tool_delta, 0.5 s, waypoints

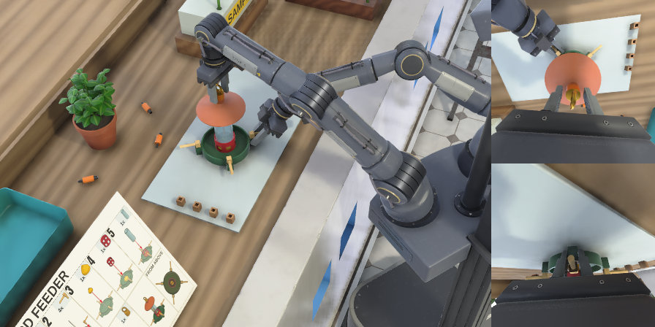R -66 1518 1370, -63 77 -11, 17 0 -98, 19. L -152 1310 1355, 0 100 0, -59 0 -81, 41. Base. Camera 2536, -5 77 64, 100 6 0

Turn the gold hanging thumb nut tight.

R500500500500500500496 L500500499500501370500 B500500500
